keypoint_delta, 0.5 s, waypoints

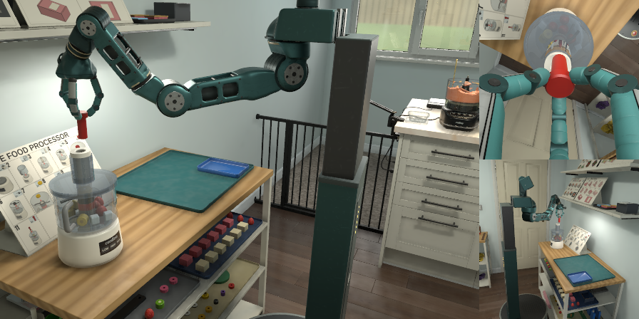R -416 282 1086, -2 100 0, 90 2 -44, 27, tips 0 -21 151, 19 11 151, -20 11 151. Base. Camera 699, 1 35 94, 100 -2 0

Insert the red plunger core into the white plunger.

R498513476516502493491500507t500529481i464479471m538478471 B500500500
